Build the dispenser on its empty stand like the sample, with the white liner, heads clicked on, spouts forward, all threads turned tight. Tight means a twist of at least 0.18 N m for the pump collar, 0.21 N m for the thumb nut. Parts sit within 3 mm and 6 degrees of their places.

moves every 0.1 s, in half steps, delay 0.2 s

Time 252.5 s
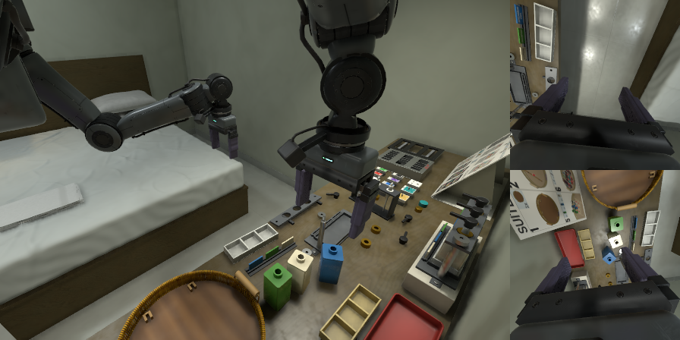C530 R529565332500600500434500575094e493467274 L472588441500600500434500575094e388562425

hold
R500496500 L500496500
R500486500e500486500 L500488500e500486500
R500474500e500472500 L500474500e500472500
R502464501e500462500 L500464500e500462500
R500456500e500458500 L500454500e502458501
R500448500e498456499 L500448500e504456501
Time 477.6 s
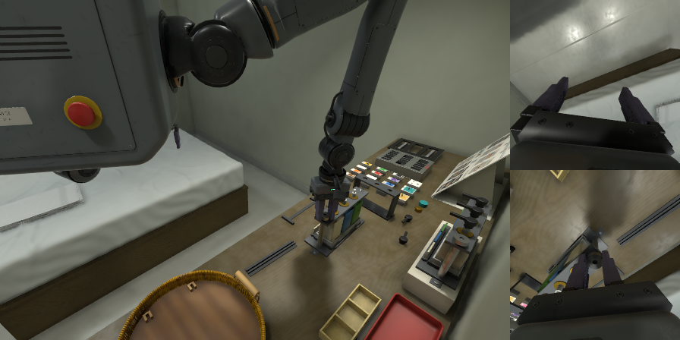C530 R549618391500600500400500506027e560473385 L405603482500600500401500486094e372577403

R500500500500594500500
R500500500500558500500
hold
hold
R500500500500500500500
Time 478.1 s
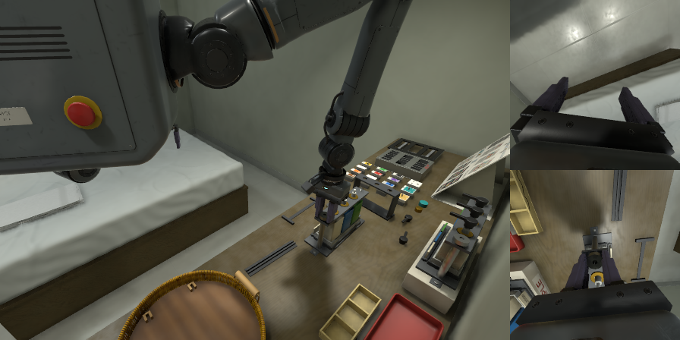C530 R549618391500600500431500573027e560473382 L405603482500600500401500486094e372577403

R500500500500500500512
hold
hold
hold
R500500500500492500500
R500500500500456500500
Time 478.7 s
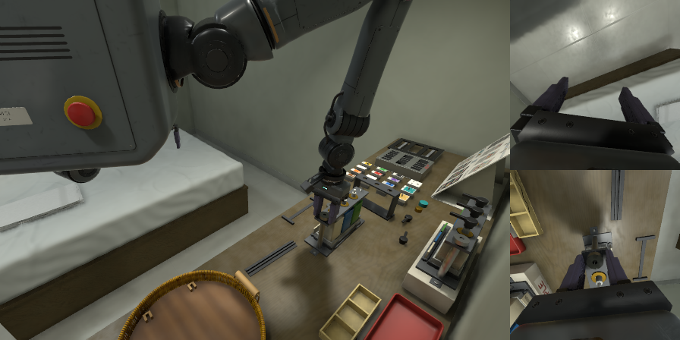C530 R549618391500600500431500572039e560473382 L405603482500600500401500486094e372577403

R500500500500418500500
R500500500500402500500
R500500500500400500500
R500500500500398500500
R500500500500398500500
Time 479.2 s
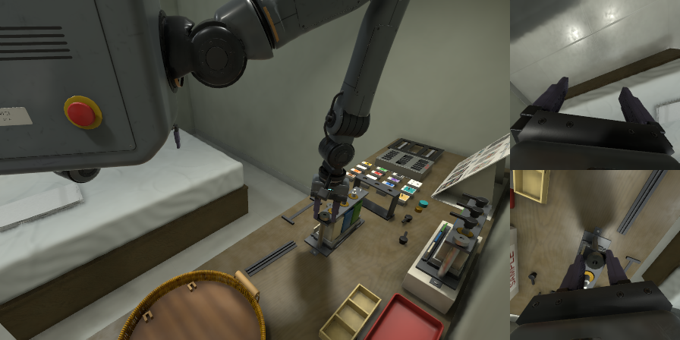C530 R549618391500600500400500510039e560473385 L405603482500600500401500486094e372577403

R502500501500398500500
R502500501500398500500
R500498500500398500500
R500498500500398500500
R500500500500398500500
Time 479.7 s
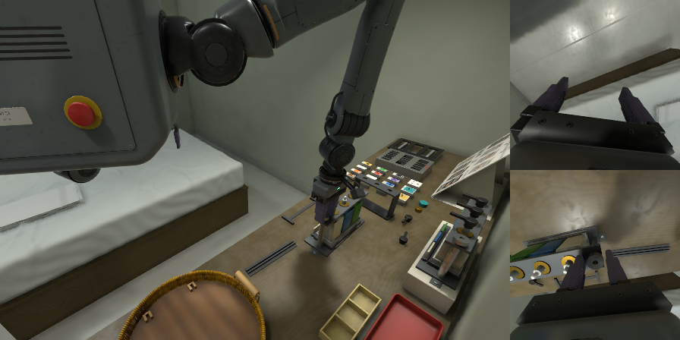C530 R549618391500600500437500422039e559473389 L405603482500600500401500486094e372577403

R500500500500398500500
R500500500500398500500
R500500500500400500500
R500500500500400500500
R500500500500398500500
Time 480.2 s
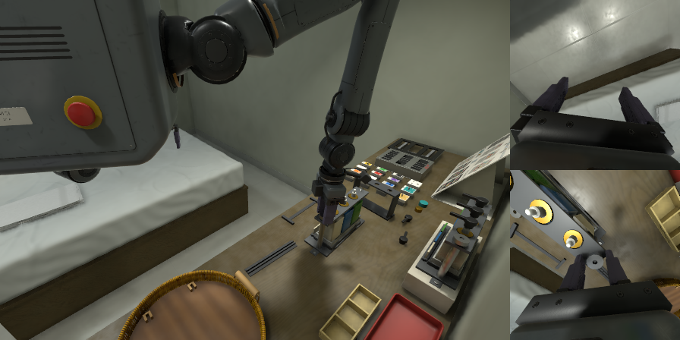C530 R549618391500600500539500408039e558472392 L405603482500600500401500486094e372577403

R499500502502398501500
R500500500502398501500e494502521
R501500498500398500500
R500500500500406500500
R500500500500442500500
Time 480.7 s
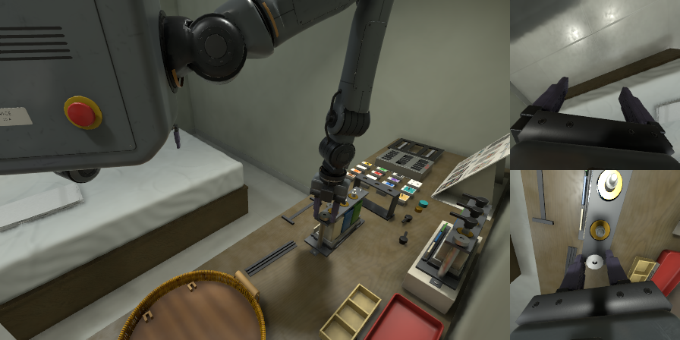C530 R549618391500600500596500472039e557473397 L405603482500600500401500486094e372577403

R500500500
R500500500500498500500
R500500500500500500461
hold
hold
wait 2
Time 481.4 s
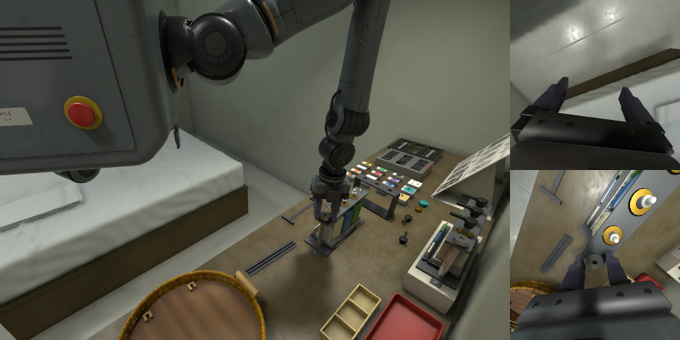C530 R549618391500600500600500497039e557473398 L405603482500600500401500486094e372577403

hold
R500500500500508500500
R500500500500544500500
R500500500500582500500
R500500500500598500500
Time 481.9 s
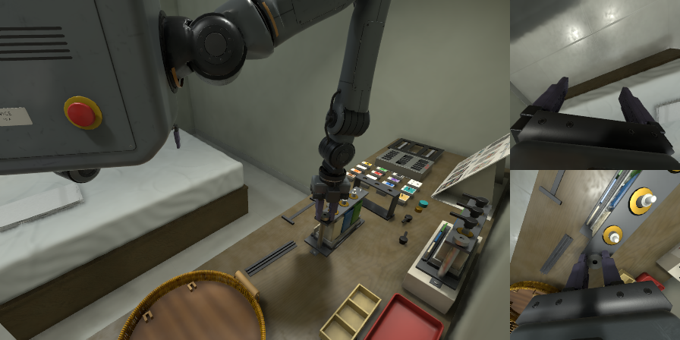C530 R549618391500600500598500482027e557473398 L405603482500600500401500486094e372577403

R500500500500602500500
R500500500500602500500
R500500500500602500500
R500500500500602500500
R500500500500602500500
